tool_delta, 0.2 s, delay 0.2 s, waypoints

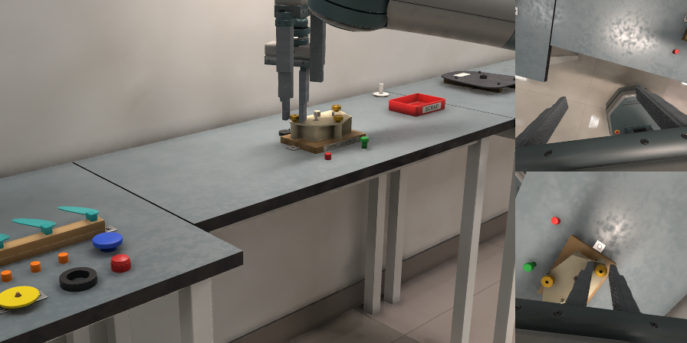R 81 420 1590, 0 100 0, -91 0 40, 30. L 74 262 1216, 0 100 0, 44 0 90, 128. Camera 491, 0 33 94, 100 1 0

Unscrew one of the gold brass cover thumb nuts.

R500500499499500625500 L500500500500500500500
